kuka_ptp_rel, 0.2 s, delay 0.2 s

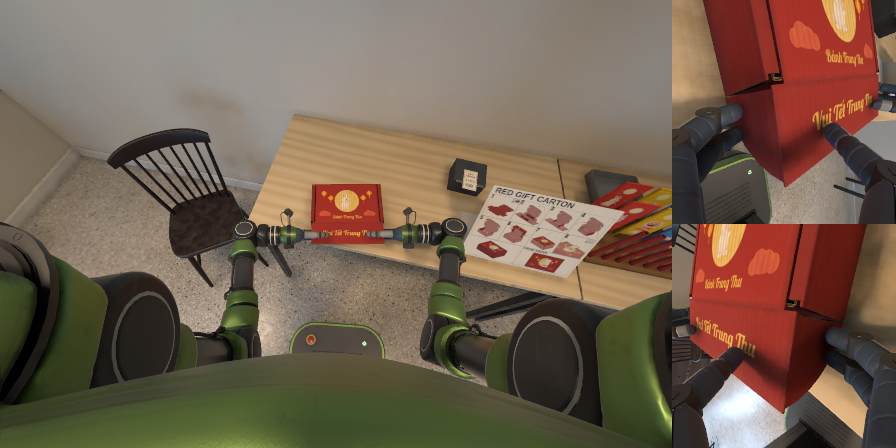R joints 16 2 76 80 -105 51, 478 -118 863, 25 70 -67, 33 -71 -62, 73, tips 0 -45 145, 12 45 146, -12 45 147. L joints 14 -6 85 82 -95 53, 460 97 863, 35 -66 -67, -22 -75 62, 72, tips 0 45 145, 12 -45 147, -12 -44 147. Torso joints 709. Base. Camera 96 4 1694, 44 3 -90, 7 -100 0

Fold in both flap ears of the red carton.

R: PTP_REL {A1 0.20, A2 0.09, A3 -0.54, A4 -0.01, A5 -0.21, A6 -1.37}
R: GRIP(72.5)
L: PTP_REL {A1 0.06, A2 0.04, A3 -0.49, A4 0.16, A5 -0.11, A6 -1.73}
L: GRIP(71.8)
